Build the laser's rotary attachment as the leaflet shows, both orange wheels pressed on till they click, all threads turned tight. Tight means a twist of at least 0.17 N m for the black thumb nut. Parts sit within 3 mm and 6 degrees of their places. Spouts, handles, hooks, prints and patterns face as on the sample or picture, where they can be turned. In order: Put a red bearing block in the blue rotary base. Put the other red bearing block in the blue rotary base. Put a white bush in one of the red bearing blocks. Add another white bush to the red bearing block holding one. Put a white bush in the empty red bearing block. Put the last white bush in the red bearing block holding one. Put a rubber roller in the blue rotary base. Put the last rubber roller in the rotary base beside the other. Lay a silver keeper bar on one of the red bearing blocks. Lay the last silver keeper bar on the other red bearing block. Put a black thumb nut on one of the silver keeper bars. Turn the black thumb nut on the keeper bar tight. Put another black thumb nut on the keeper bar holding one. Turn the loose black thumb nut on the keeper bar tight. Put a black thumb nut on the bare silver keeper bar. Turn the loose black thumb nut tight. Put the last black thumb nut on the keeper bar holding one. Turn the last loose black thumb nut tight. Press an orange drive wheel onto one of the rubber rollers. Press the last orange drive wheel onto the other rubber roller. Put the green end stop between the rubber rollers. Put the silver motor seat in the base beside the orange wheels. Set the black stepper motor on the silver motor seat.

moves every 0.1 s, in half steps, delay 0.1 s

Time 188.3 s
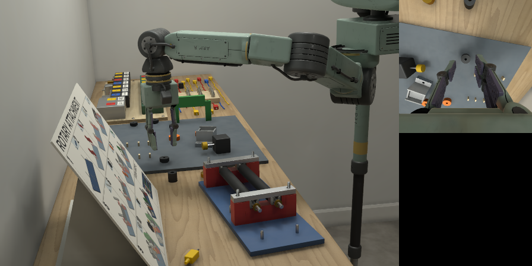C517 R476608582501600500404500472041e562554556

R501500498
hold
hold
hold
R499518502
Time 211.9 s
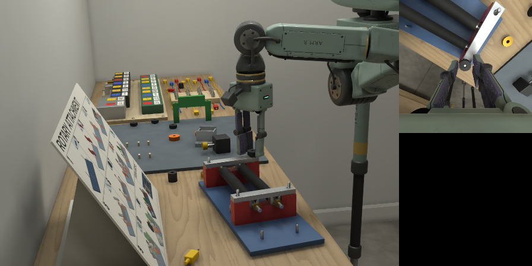C517 R529601543500600500417500556031e619552543

R500500500500386500500e500500500
R500500500500386500500e499498502
R500500500500386500500e499508497
R500500500500386500500e499496502
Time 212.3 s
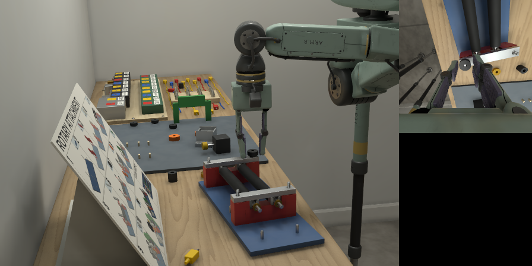C517 R529602543500600500402500478031e619552544

R500500500500384500500e499506497
R500500500500384500500e500498500
R500500500500392500488e498510495
R500500500500428500500
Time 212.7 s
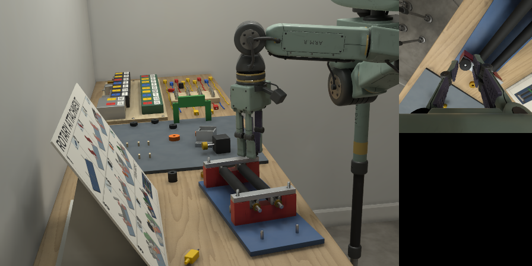C517 R529601543500600500449500414031e619552543

R500502500500466500500
R500500500500494500500
hold
hold
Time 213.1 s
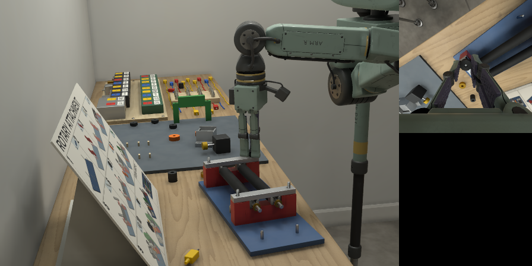C517 R529602543500600500462500408023e619552543

R500500500500548500495e495522491
R500500500500594500500
R500500500500614500500
R498500499500614500500
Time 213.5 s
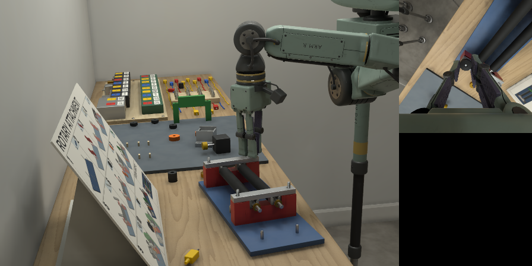C517 R529602543500600500420500440023e618558541

R498500499500614500500e498514495
R498500499500616500500
R498500499500616500500e500500500
R498500499500616500500e504496502
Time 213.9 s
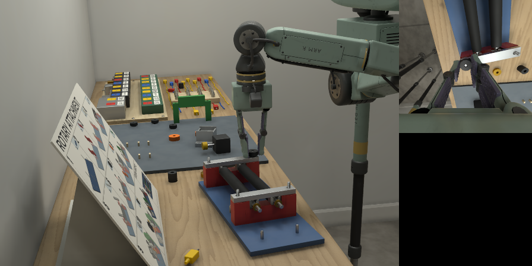C517 R529602543500600500402500518023e617561540

R498500499500616500500
R497500501500614500500e500500500
R497500501502614501500e500500500
R497500501502616501500e501494503
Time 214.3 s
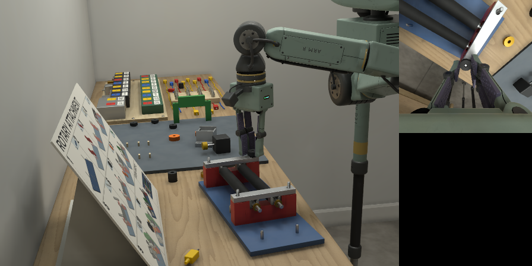C517 R530602543500600500447500585023e617561540

R497500501502614501500e502498501
R497500501500616500500e498502499
R497500503500616500500e500498500
R497500503502618501500
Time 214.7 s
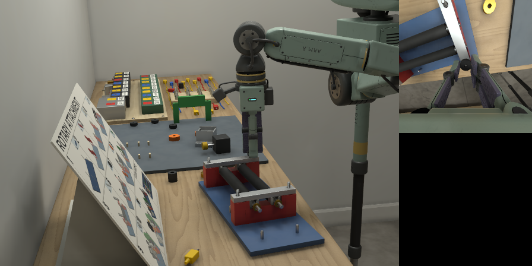C517 R529602543501600500526500596023e617560540

R497500503502616501500e504494502
R498500504502614501500e504496502
R498500504500614500500e503504499
R498500504500616500500e500502500
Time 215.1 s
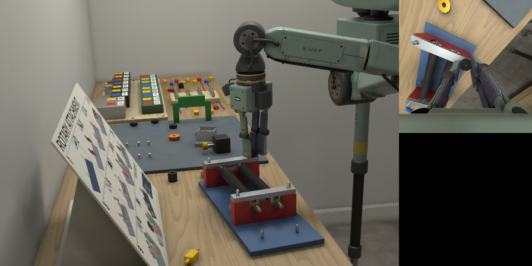C517 R529602543500600500589500546023e617561540

R498500504502616501500e498504499
R499500502502616501500e499494502
R499500502500616500500
R501500503500616500500e502496501
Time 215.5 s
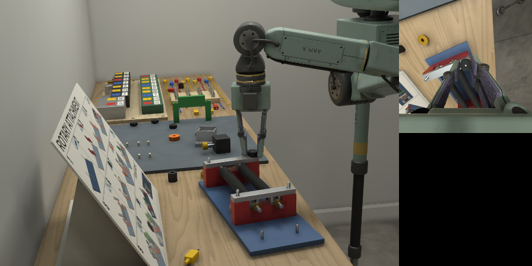C517 R529602543500600500594500465023e617561540

R501500503500616500500e504496502
R501500503500608500510
R500500500500576500508
R500500500501534498500
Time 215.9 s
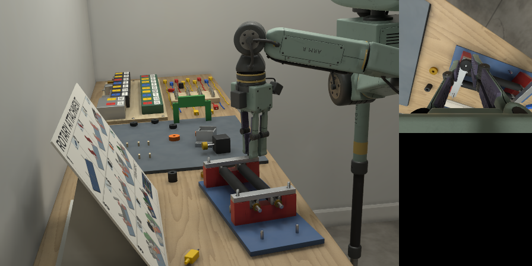C517 R529602543499600500548500412030e617563539

R500502500501508498500
R500502500500490500500
R500500500500448500500
R500498500500410500500e508464512
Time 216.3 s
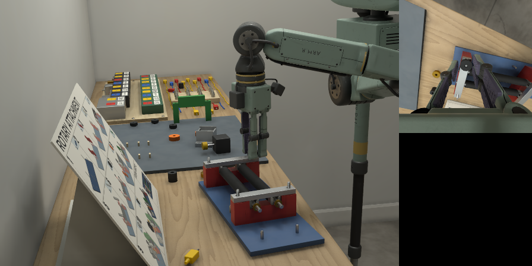C517 R529602543500600500556500417031e617562540

R500500500500388500500
R500500500500386500500
R500500500500384500500
R501500498500384500500e505478509
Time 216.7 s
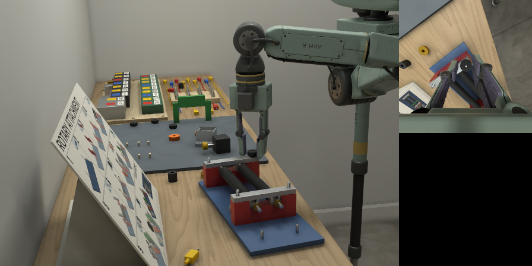C517 R529602543500600500599500484031e618554543

R501498498500382500500e503492503
R500500500500384500500e503492503
R500500500500384500500e502498501
R502500501500384500500e502498501
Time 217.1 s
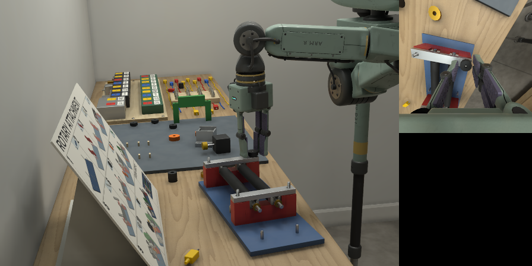C517 R529602543500600500579500562031e619552543

R500500500500384500500e501506498
R500500500500386500500e500500500
R499500502500384500500e499506497
R500500500500384500500
